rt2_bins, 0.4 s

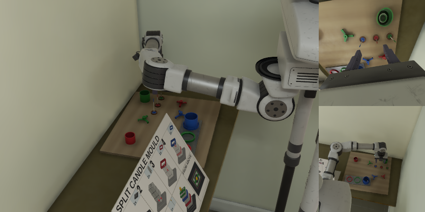R 674 -382 121, -1 0 -100, 0 -100 0, 63. Base. Camera 392 994 988, 16 -81 -57, -98 -17 -4

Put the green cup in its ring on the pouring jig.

0 171 92 109 128 128 128 108 128 128 128
